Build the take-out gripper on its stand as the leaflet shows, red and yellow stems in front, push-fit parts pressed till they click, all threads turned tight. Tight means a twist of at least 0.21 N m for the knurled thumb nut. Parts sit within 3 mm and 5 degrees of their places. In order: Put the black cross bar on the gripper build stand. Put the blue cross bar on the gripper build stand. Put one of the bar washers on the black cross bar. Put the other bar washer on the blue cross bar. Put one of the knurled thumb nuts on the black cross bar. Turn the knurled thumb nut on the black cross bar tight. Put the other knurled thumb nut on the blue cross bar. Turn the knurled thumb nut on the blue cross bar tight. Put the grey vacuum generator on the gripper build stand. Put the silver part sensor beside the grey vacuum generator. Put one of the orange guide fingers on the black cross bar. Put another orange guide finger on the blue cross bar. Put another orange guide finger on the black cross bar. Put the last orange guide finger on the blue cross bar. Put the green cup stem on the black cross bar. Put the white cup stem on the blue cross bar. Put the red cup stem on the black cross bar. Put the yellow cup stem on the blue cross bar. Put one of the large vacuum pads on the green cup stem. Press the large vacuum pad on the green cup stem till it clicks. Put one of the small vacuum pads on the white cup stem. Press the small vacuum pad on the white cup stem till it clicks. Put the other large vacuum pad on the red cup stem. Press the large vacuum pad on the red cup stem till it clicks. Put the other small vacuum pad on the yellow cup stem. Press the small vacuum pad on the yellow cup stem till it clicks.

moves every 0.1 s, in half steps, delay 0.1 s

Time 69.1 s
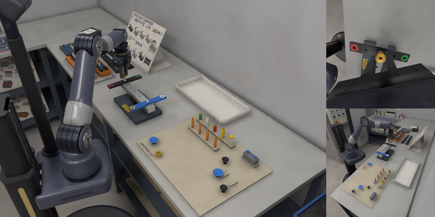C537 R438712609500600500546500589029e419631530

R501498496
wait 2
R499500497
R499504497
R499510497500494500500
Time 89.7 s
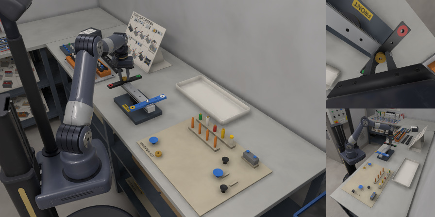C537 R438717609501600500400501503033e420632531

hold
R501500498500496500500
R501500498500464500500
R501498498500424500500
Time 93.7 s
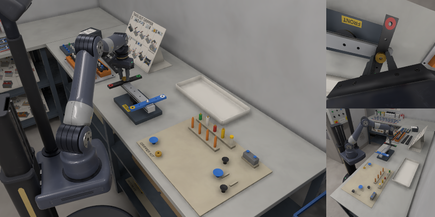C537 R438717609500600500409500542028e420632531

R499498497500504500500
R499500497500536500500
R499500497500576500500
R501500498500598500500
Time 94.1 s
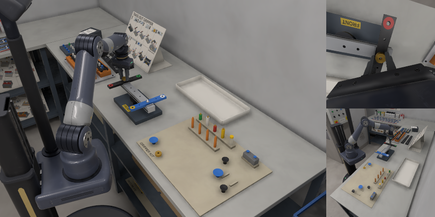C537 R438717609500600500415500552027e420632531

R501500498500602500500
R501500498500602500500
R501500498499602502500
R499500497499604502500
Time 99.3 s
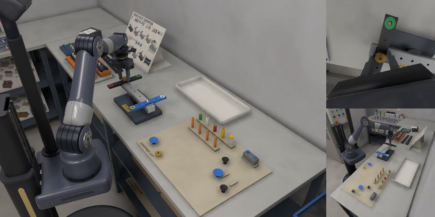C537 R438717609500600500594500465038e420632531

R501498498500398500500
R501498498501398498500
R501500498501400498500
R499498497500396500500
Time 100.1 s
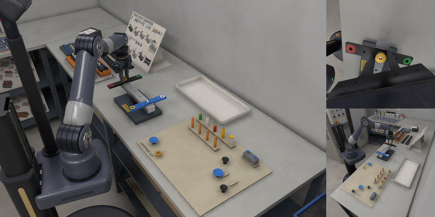C537 R438717609500600500535500594038e420632531

R499498497500456500500
hold
R499498497500498500500
hold
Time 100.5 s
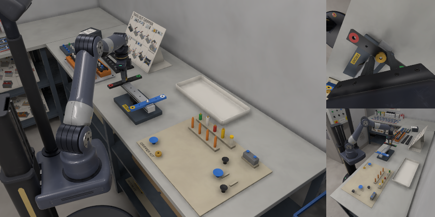C537 R438717609500600500506500600038e420632531

hold
R501500498500500500462
hold
hold
R499498497
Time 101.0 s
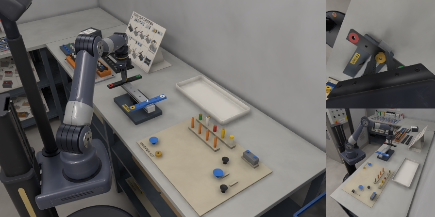C537 R438717609500600500506500600028e420632531

R499498497500516500500
R499498497500550500500
R499498497500578500500
R499498497500588500500
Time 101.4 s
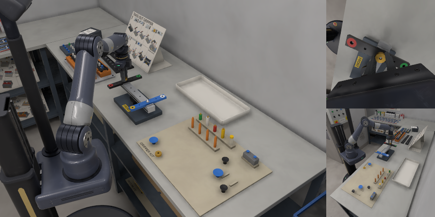C537 R438717609500600500530500595027e420632531

R499498497500590500500
R499498497500590500500
R499498497502588501500
R499498497502588501500
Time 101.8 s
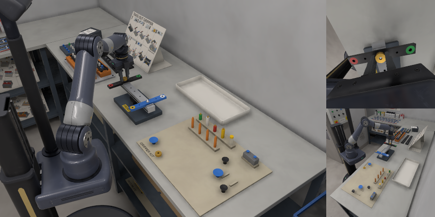C537 R438717609501600500584500554027e420632531

R499498497500590500500
R499498497499588502500
R499498497499582502500
R499498497502570501500
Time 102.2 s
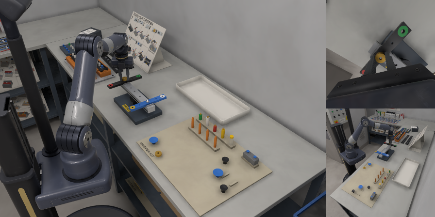C537 R438717609501600500599499490027e420632531

R499498497502556501500
R499498497499552502500
R499498497499552502500
R499498497501552503500
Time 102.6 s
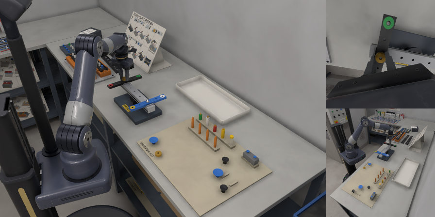C537 R438717609501600500586499448027e420632531

R499498497502552501500
R499498497502552501500
R499498497501552503500
R499498497501554503500
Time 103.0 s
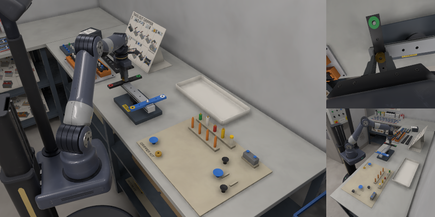C537 R438717609501600500560500420027e420632531

R499498497500548500500
R499498497500486500500
hold
hold
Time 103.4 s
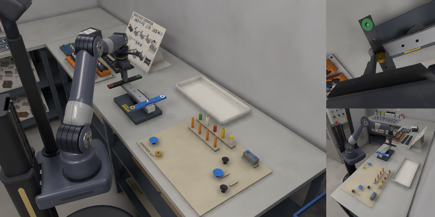C537 R438717609500600500551500414027e420632531

R501498498
hold
R501498498500498500517
hold
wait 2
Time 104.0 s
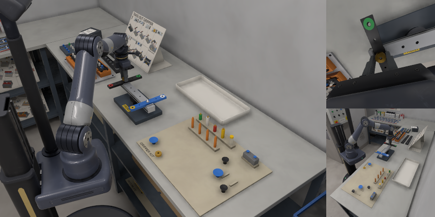C537 R438717609500600500552500415037e420632531

R499494497
R499478497
R502462490500498500500
R511448472500496500500
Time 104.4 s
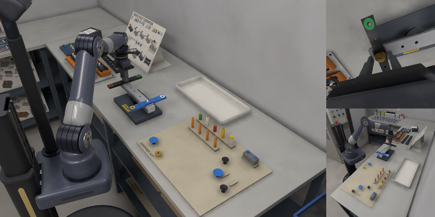C537 R438715609500600500552500415044e420631531

R522446449500492500500
R531462422500488500500
R537478405500484500500
R539492399500482500500
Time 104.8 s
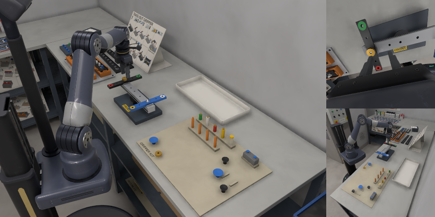C537 R442705598500600500557500418044e420624521

R540502402500482500500
R541508400500480500500
R539508399500478500500
R540508398499478497500
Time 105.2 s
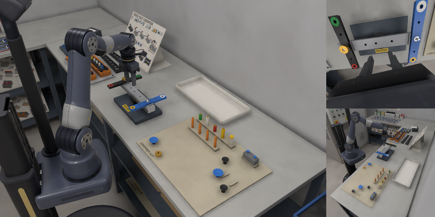C537 R450705579500600501567501426044e420615505

R541508400499476497500
R540510402498476499500
R542510398498476499500
R540508398500476500500
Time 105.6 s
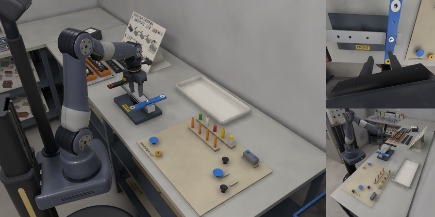C537 R460708555500600500581500441044e419611492

R539508399500476500500
R542510398498476499500
R541510400499476497500
R541510400499476497500
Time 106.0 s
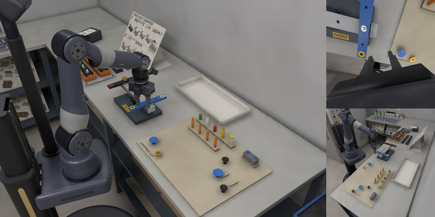C537 R469710533500600501590501457044e417609482

R542512398498478499500
R541518400498478499500
R540526404498480499500
R538540408498482499500
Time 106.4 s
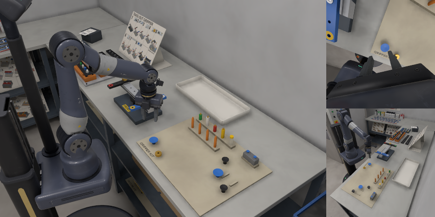C537 R477714511500600501596501473044e416608477

R535556417498482499500
R528572434499484497500
R520580454499490497500
R511572477498496499500
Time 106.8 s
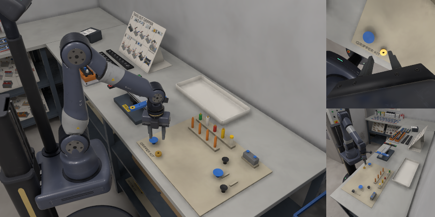C537 R484726494500600501599500487044e425610476

R504556489
R501530496
hold
hold
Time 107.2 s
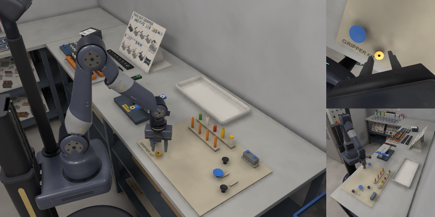C537 R486737490499600500599501489044e436613478

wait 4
R500500500
hold
hold
R493512497
R487524495500502500500
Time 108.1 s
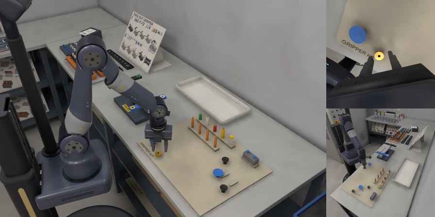C537 R486738491500600500599500488044e436613478

R490526494
R497522497
R498514499
hold
